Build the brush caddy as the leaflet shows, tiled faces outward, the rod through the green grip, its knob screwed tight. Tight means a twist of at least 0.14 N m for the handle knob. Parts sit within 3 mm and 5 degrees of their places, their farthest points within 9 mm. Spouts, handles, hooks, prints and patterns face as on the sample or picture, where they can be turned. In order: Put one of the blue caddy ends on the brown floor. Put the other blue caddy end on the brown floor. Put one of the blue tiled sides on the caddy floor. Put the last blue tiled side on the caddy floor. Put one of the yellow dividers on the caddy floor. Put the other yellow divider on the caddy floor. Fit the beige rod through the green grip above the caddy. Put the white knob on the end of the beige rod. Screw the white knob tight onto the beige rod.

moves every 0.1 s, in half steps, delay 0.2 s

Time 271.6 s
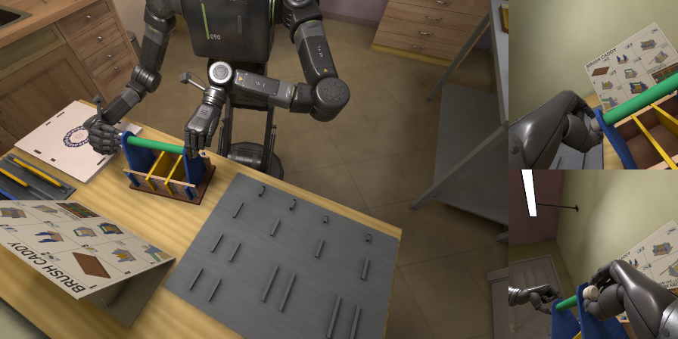C556 R400632370596498472477439424023t515527624i521565626m504565625r488562621l472565610e385650472 L458631355476590463523542588014t515475624i515436625m507455563r490457556l478458551e554609383

R501498501590500477500l500499500
R503498500596500474500t503525491i499483494m501493497e380386548
R504496499597498472500t503527490i499482494
R506498497597498472500
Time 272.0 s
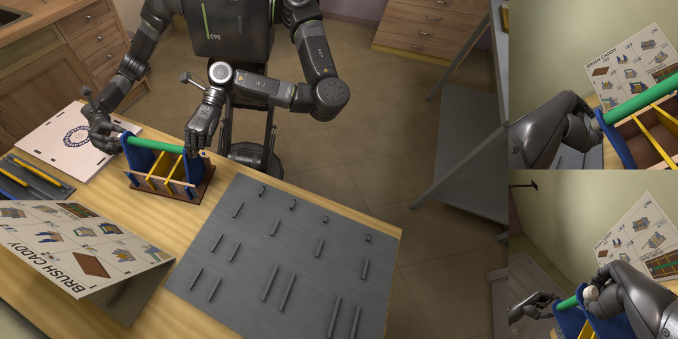C556 R400632370596499472473486405021t515529624i521565626m504565625r488559621l472561609e373642481 L458631355476590463523542588014t515475624i515436625m507455563r490457556l478458551e554609383

R504498499597498472500
R501498499596500474500
R501500499595500475500
R501500499597500475500 Lt502480495
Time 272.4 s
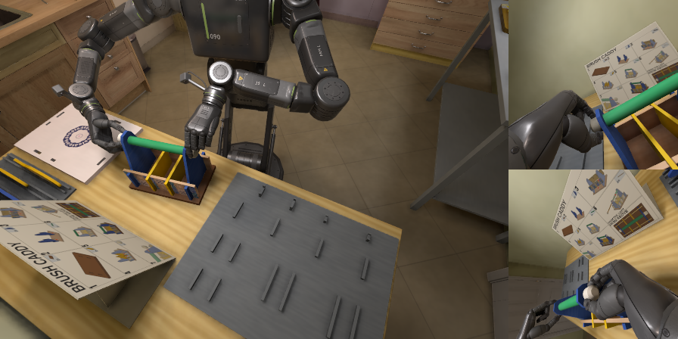C556 R401632369596499473479556420021t515529624i522564626m505565625r488559621l472560609e350611480 L458631355476590463523542588014t514475624i515436625m507455563r490457556l478458551e554608383

R501502499599498474500
R501502499597498472500
R503502500599498471500
R504502501599498471500t505528489
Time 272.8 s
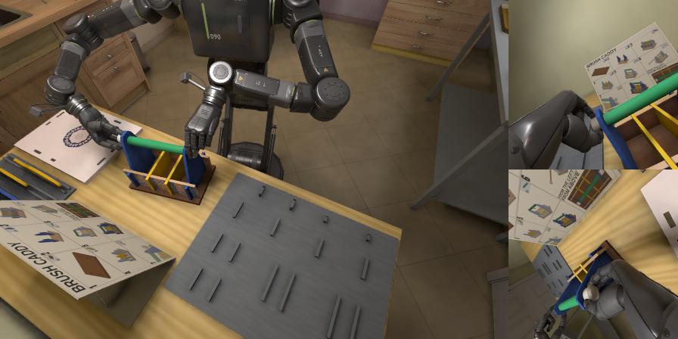C556 R400632369596500473494597477021t515529624i522564626m505565625r488559621l472560609e348602469 L458631355476590463523542588014t515475624i515436625m507455563r490457556l478458551e554608383

R504502501599496471500
R504502501599496471500
R504502501575498478500
R504500501540498488500
